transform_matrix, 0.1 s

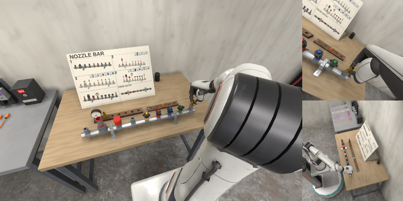R 479 -275 135, 5 1 -100, 100 0 5, 0, tips 22 52 175, 23 82 177, 9 64 90, -15 61 79, -31 59 72. Base. Camera 18 133 681, 69 -20 -70, -28 -96 0
matrix: 0.003 0.998 0.055 0.479 1.000 -0.003 0.005 -0.275 0.005 0.055 -0.998 0.135; gripper: 0.000; thumb: 0.022 0.052 0.175; index: 0.023 0.082 0.177; middle: 0.009 0.064 0.090; ring: -0.015 0.061 0.079; little: -0.031 0.059 0.072
base: 0.000 0.000 0.000

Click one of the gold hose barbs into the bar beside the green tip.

matrix: 0.003 0.999 0.051 0.479 1.000 -0.003 0.007 -0.274 0.007 0.051 -0.999 0.123; thumb: 0.027 0.091 0.159; index: 0.031 0.043 0.159; middle: 0.009 0.064 0.089; ring: -0.015 0.062 0.079
